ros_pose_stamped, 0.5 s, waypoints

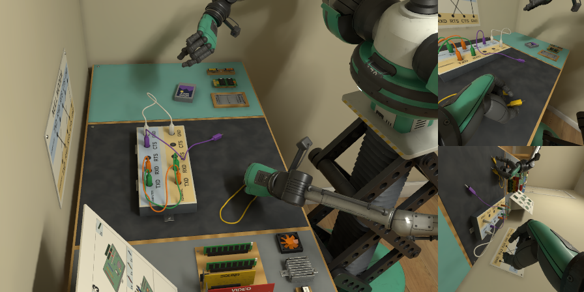R 476 -344 1020, 82 -3 -58, 3 100 -1, 14, tips 15 27 124, 15 68 126, 6 43 74, -10 40 66, -21 39 59. L 365 -1 843, -49 -47 -73, -69 72 1, 14, tips 15 -27 124, 15 -68 125, 6 -43 74, -10 -40 66, -22 -39 60. Base. Camera 842 733 1629, -33 -71 -63, -93 37 7
right_pose: {position: {x: 0.4763, y: -0.3443, z: 1.0205}, orientation: {x: 0.012, y: 0.887, z: -0.010, w: 0.461}}
right_gripper: {position: 0.0138}
right_thumb: {thumb_x: 0.0148, thumb_y: 0.0266, thumb_z: 0.1242}
right_index: {index_x: 0.0151, index_y: 0.0679, index_z: 0.1257}
right_middle: {middle_x: 0.0059, middle_y: 0.0430, middle_z: 0.0737}
right_ring: {ring_x: -0.0099, ring_y: 0.0401, ring_z: 0.0657}
right_little: {little_x: -0.0212, little_y: 0.0393, little_z: 0.0594}
left_pose: {position: {x: 0.3647, y: -0.0007, z: 0.8433}, orientation: {x: 0.349, y: -0.862, z: 0.134, w: 0.341}}
left_gripper: {position: 0.0140}
left_thumb: {thumb_x: 0.0149, thumb_y: -0.0267, thumb_z: 0.1244}
left_index: {index_x: 0.0155, index_y: -0.0682, index_z: 0.1249}
left_middle: {middle_x: 0.0061, middle_y: -0.0431, middle_z: 0.0741}
left_ring: {ring_x: -0.0098, ring_y: -0.0402, ring_z: 0.0660}
left_little: {little_x: -0.0216, little_y: -0.0392, little_z: 0.0597}
base: {forward: 0.0000, left: 0.0000, turn_left: 0.000}

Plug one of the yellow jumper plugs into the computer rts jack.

right_pose: {position: {x: 0.4761, y: -0.3439, z: 1.0206}, orientation: {x: 0.011, y: 0.887, z: -0.010, w: 0.461}}
right_thumb: {thumb_x: 0.0140, thumb_y: 0.0264, thumb_z: 0.1240}
right_index: {index_x: 0.0147, index_y: 0.0680, index_z: 0.1257}
right_middle: {middle_x: 0.0062, middle_y: 0.0432, middle_z: 0.0733}
right_ring: {ring_x: -0.0100, ring_y: 0.0402, ring_z: 0.0657}
right_little: {little_x: -0.0212, little_y: 0.0393, little_z: 0.0591}
left_pose: {position: {x: 0.3636, y: -0.0017, z: 0.8335}, orientation: {x: 0.350, y: -0.862, z: 0.134, w: 0.340}}
left_gripper: {position: 0.0134}
left_thumb: {thumb_x: 0.0151, thumb_y: -0.0258, thumb_z: 0.1244}
left_index: {index_x: 0.0145, index_y: -0.0671, index_z: 0.1259}
left_middle: {middle_x: 0.0057, middle_y: -0.0432, middle_z: 0.0737}
left_ring: {ring_x: -0.0099, ring_y: -0.0404, ring_z: 0.0660}
left_little: {little_x: -0.0214, little_y: -0.0394, little_z: 0.0594}
